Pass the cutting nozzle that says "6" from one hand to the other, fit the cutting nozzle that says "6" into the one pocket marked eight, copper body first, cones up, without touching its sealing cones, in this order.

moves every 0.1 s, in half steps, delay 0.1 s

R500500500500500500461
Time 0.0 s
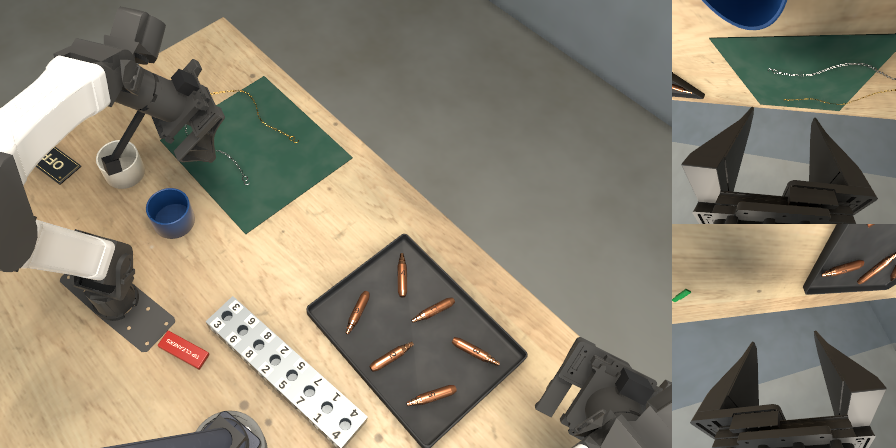C560 R577698299524570567410490542075 L449701405560576526460501591075

R486502510498500500500
R463508526496500501500
R439512544492500502500
R422514557490500501500
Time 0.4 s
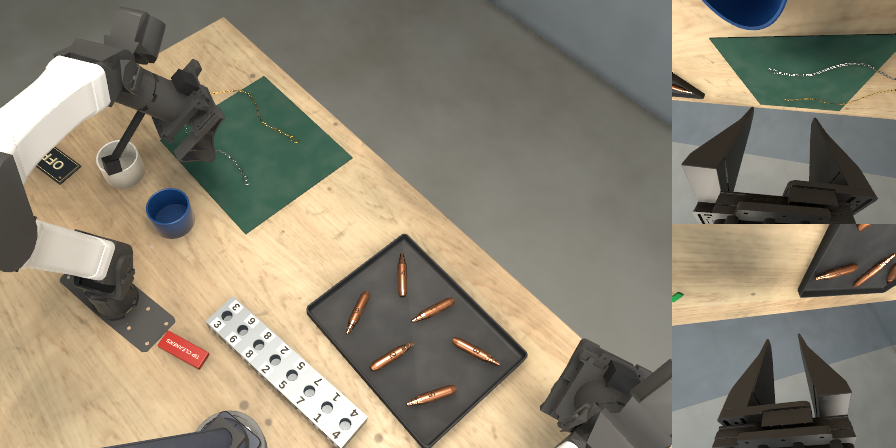C560 R573699302523572566410490542036 L449701405560576526460501591075

R411514566490498501500
R407514565490498501500
R407514565490500501500
R407516565490500501500
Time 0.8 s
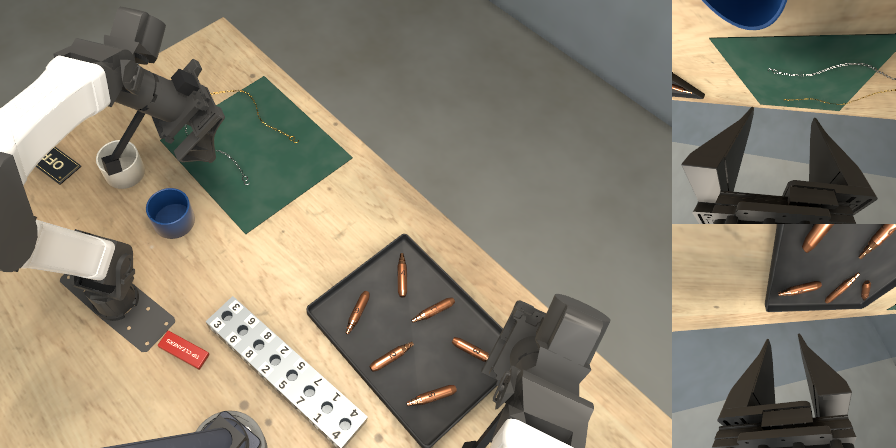C560 R556701314522576561410492542036 L449701405560576526460501591075

R407516565490500502500
R405512563490498502500
R404512561490498502500
R404514561488498501500
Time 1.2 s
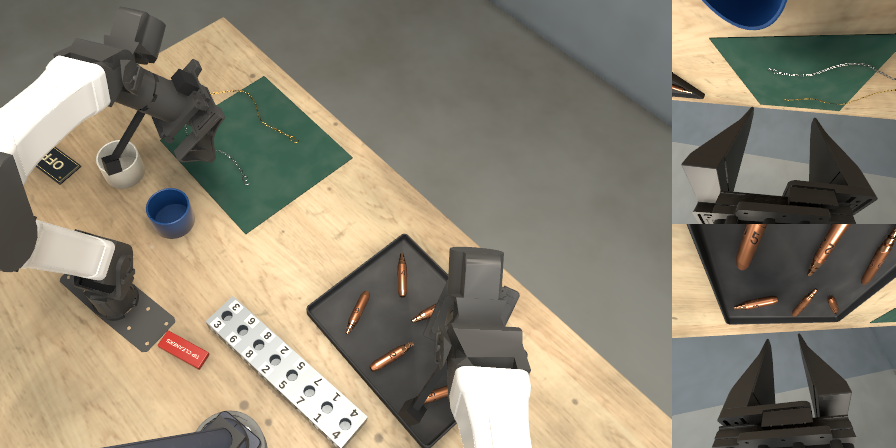C560 R539704326521580556410494542036 L449701405560576526460501591075

R404520561486500501500
R408522562486500501500
R416526558486500501500
R428530549486498501500
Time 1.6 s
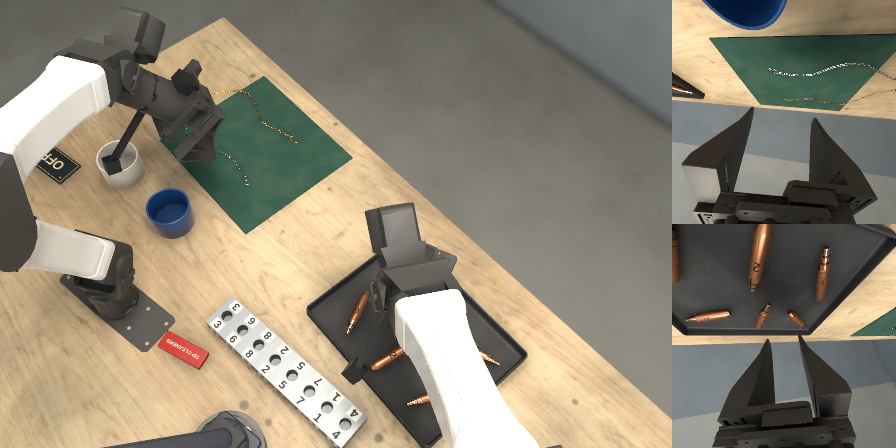C560 R522707338519584550409496542036 L449701405560576526460501591075

R445532535486498501500
R463532524488500501500
R479526514492500500500
R489518507494500501500
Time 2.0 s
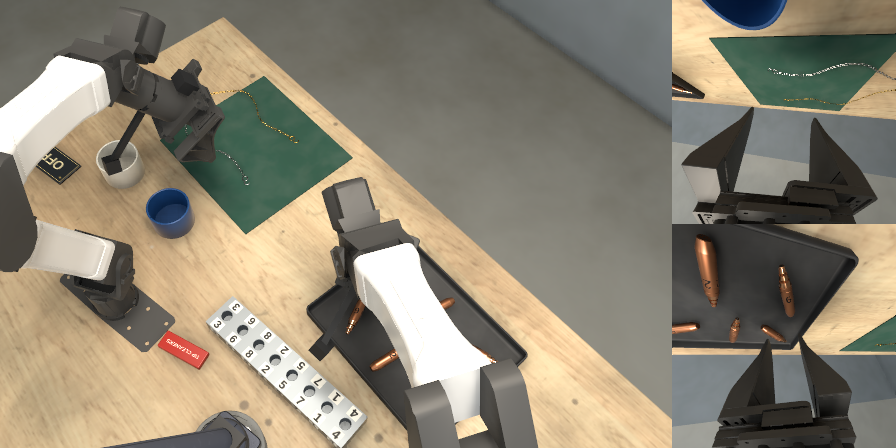C560 R512713344518588543409498542036 L449701405560576526460501591075

R496510501
R498506500
hold
R498502500
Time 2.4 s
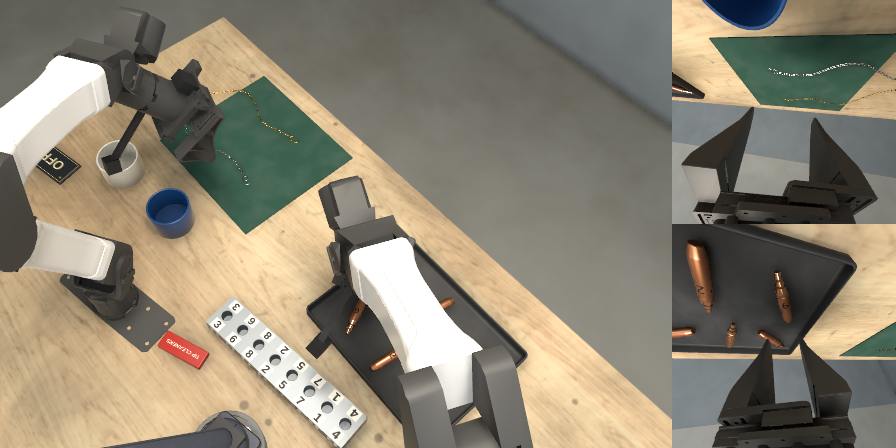C560 R512715345518589542409499541036 L449701405560576526460501591075

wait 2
R495512503
R491524506500500502500
R491538506
R495542503
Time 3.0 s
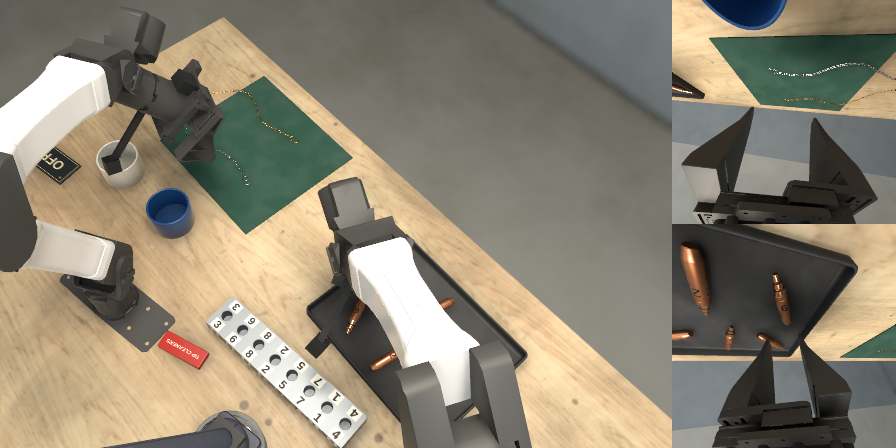C560 R511717345518589542409499541036 L449701405560576526460501591075

R496538501500502502500
R496530501
R496520501
R498512500
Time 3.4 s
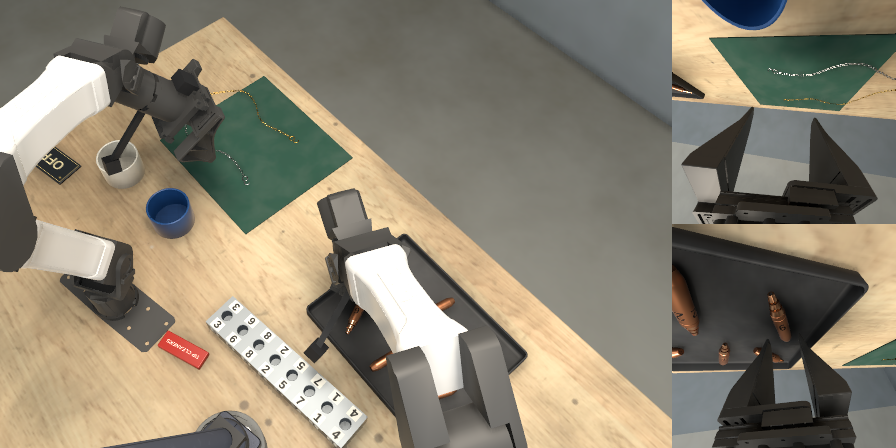C560 R510724346517589542409498542036 L449701405560576526460501591075

hold
hold
hold
R496506499500498502491
R493510498500496502464
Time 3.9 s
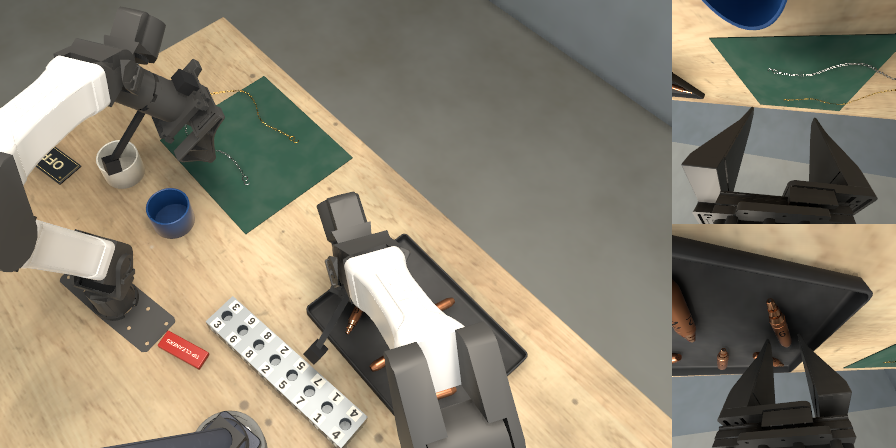C560 R510725346517589542409498542036 L449701405560576526460501591075

hold
hold
hold
hold
hold
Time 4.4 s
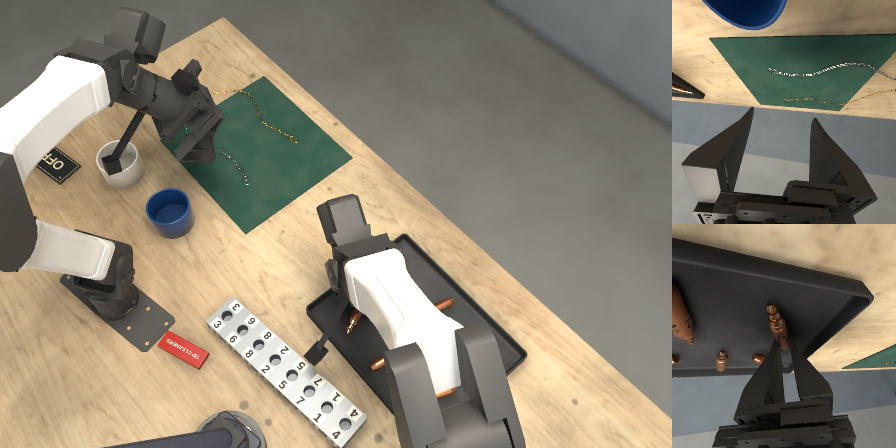C560 R510725346516589543409497541014 L449701405560576526460501591075

R494480500497502505500 L509500487487490497461
R488456501497508513500 L518500473472480495500
R483446504497518528500 L525500459459470492500
R479452507498528540500 L530500449452464489500
R476462510495534547500 L533500444448460488500
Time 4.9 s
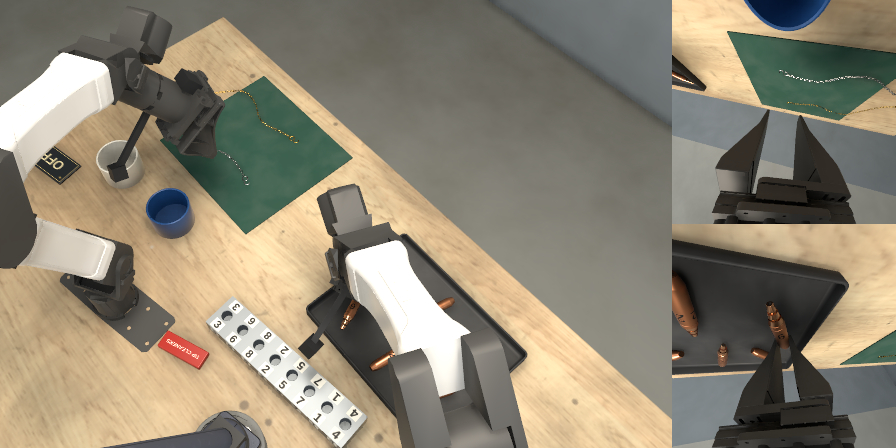C560 R508720346511591540411491546014 L452701400560577521450515585036

R472468511494536551500 L535502444446460489500
R468472514495538553500 L535502442444460489500
R467476515494538551500 L535500442444460489500
R465478517496536550500 L535498442446460489500
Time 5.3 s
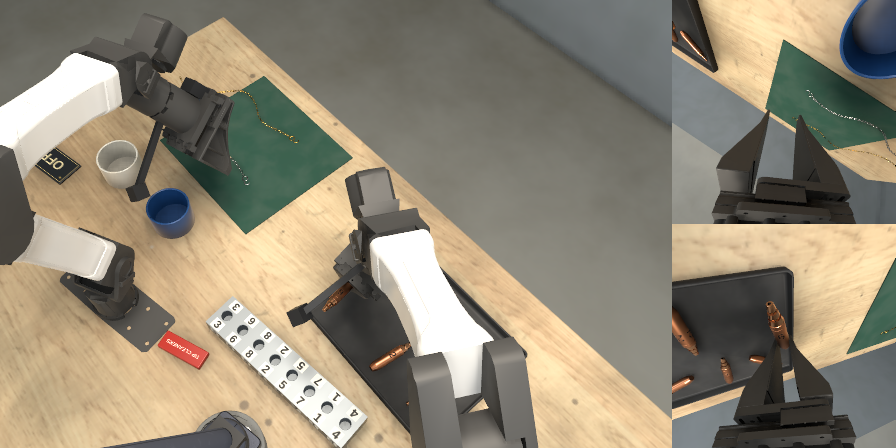C560 R503714348491593537431468564014 L458701390562578510434545560036

R464478519497536552500 L535498442446460489500
R462480520497536552500 L535498444446462489500
R460480522495536553500 L538498445446462489500
R462480522495536553500 L538498445446460489500
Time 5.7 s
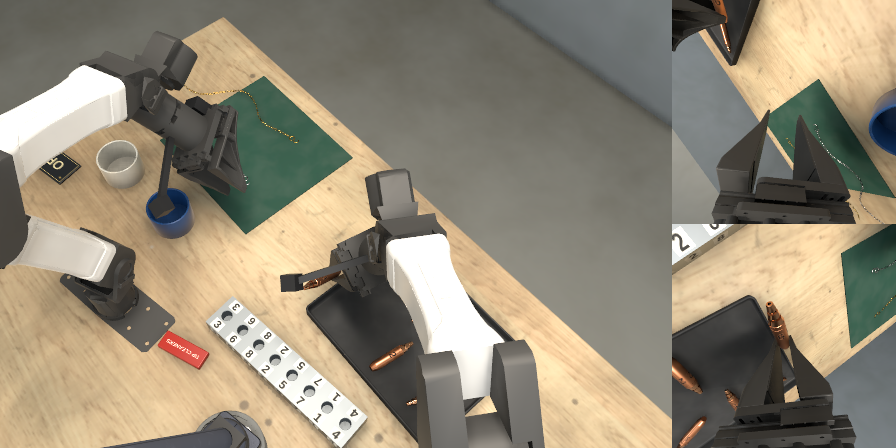C560 R497711351471588539461452579014 L464701379566575499427564522036

R464478521494536551500 L538496447448460488500
R468478518495532547500 L539496451448460488500
R473480515496528542500 L540496453450462488500
R480482511498522533500 L536498462454468491500
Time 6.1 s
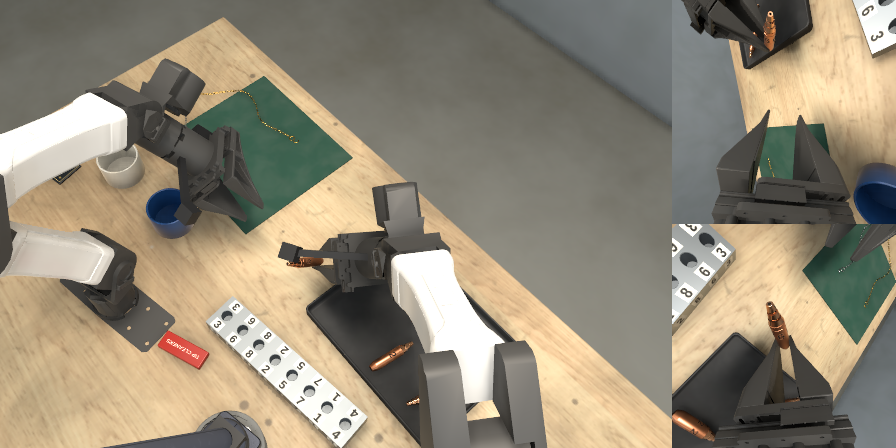C560 R491708355454577544496449586014 L471700369572569491431570480036

R484482508500516525500 L531500469461472491500
R489486507500510516500 L524500480471478493500
R493490504501506510500 L517500485480484495500
L510500491489492497500
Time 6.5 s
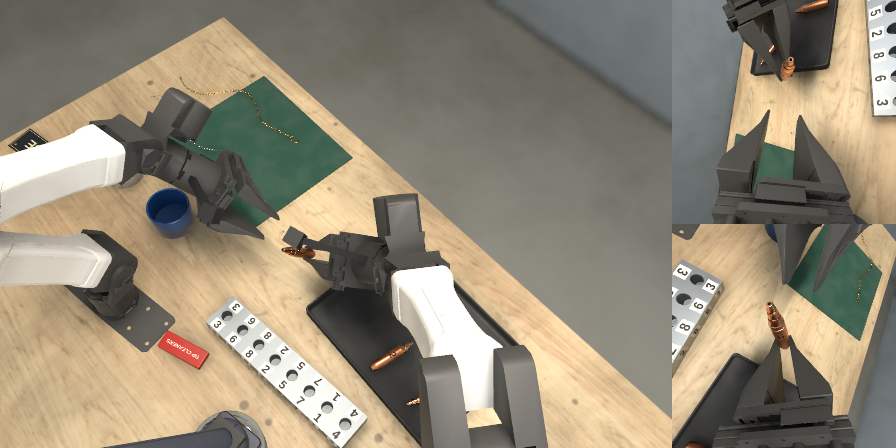C560 R488705356448570549514451586014 L477700363578562489442564450036

L505502497494496500500
hold
R497492503 L500500500
hold
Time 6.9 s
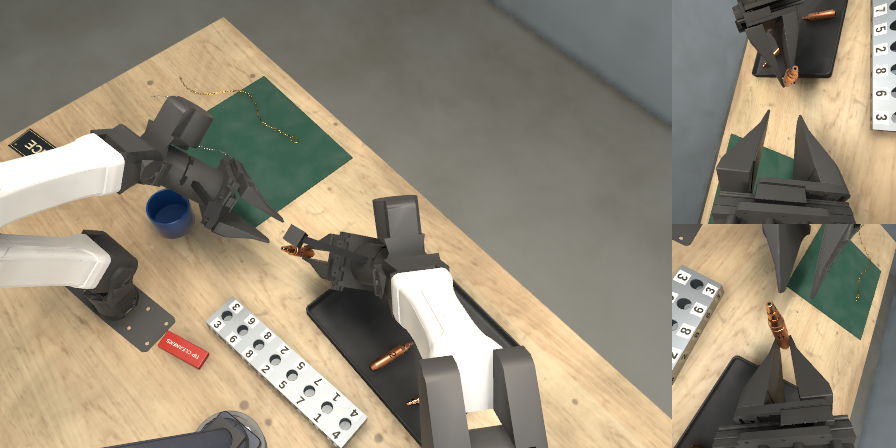C560 R488705356448570549516451586014 L478700362579560488444562445036

hold
L512502489498500500494
L523506478496502499500
L535506468
L541506465496504501500
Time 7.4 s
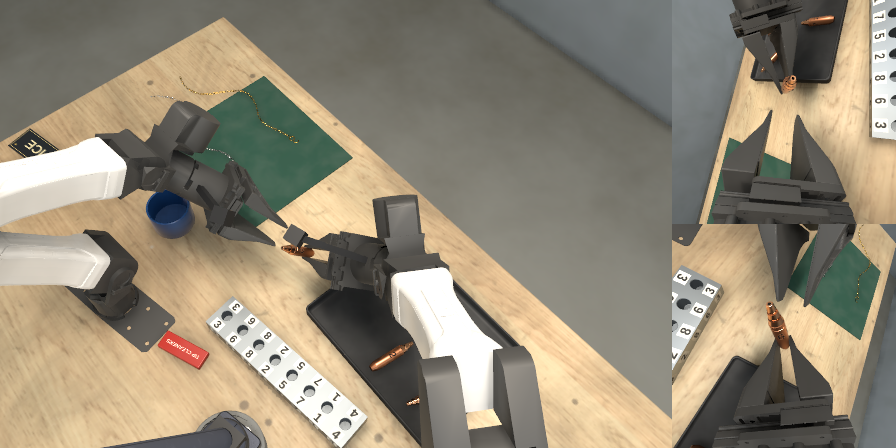C560 R488705356448570549516451586014 L481701360579560487444561444030

L537502468
L527500475
L516498483
L510498489
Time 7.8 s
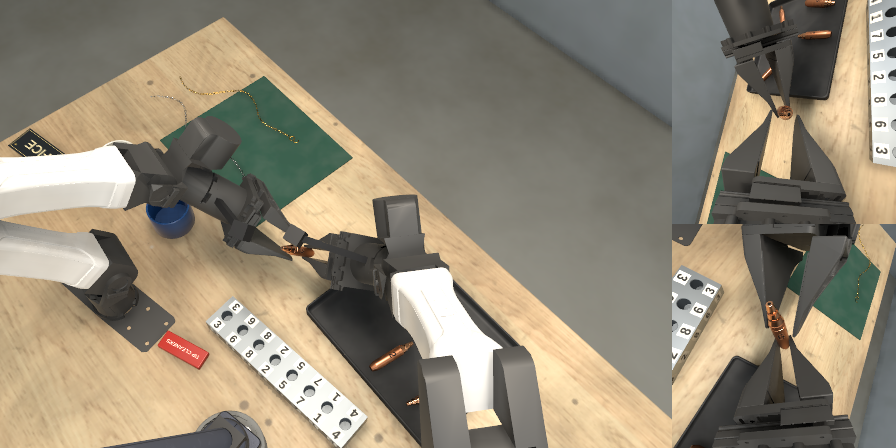C560 R488705356448570549516451586014 L487701354578560485443560444030

L504500493
hold
hold
hold
L502500500501498498495
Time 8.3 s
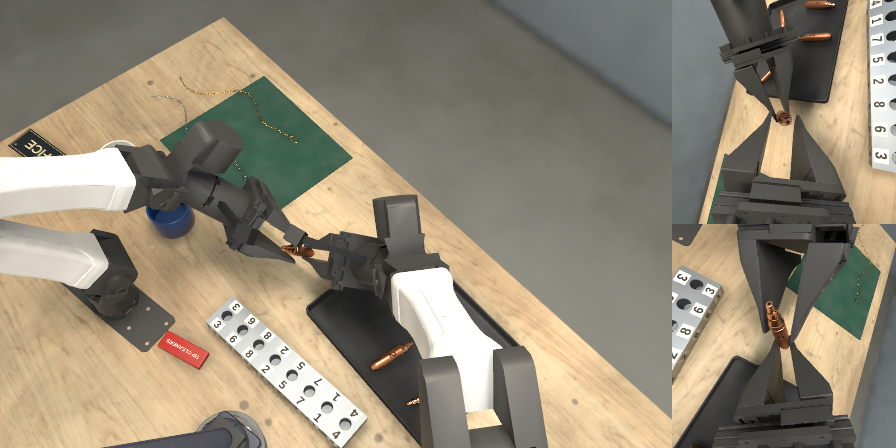C560 R488705356448570549516451586014 L488701353578560485443560444030

L502498500501498498470
L502498500
hold
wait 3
R497494503503500503512
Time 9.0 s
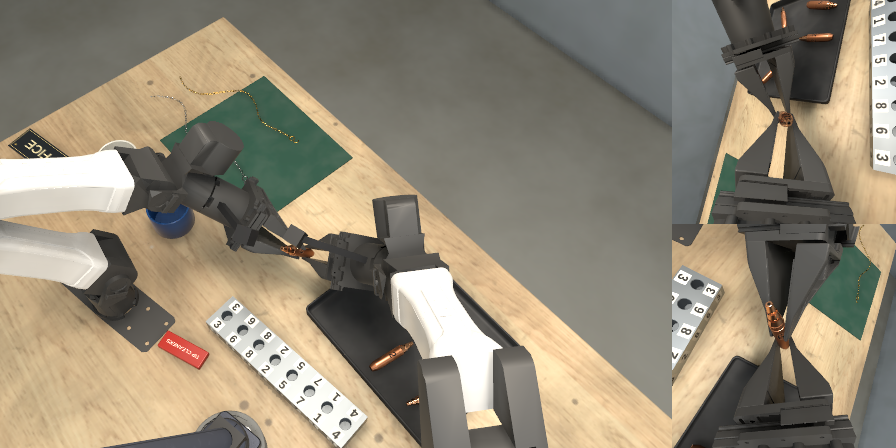C560 R488705356448570549516451586014 L488701353579560486444561444014

hold
hold
hold
R511494495500500502504 L493496496499502502500
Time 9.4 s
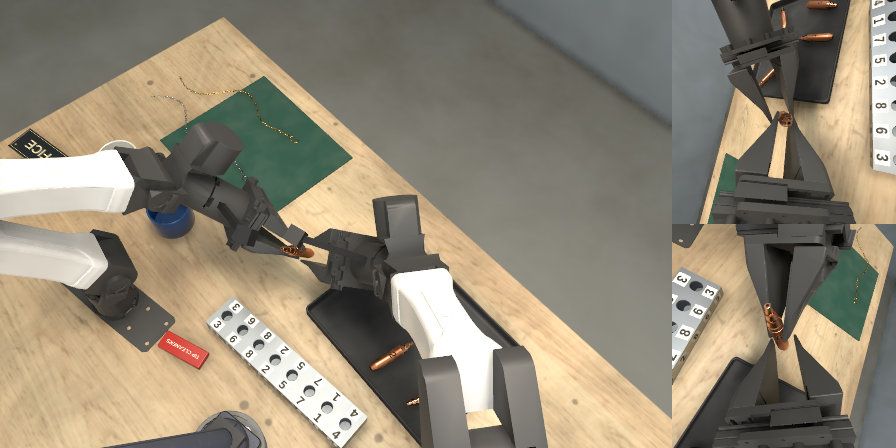C560 R487705356447569550516451585026 L488701353579560486444561444014

R535488485 L479492491498506509500
R563486472500500500540 L468486473495512520500
R585488460500500500540 L463484450489518532500
R586492456500500500523 L456488424484524541500
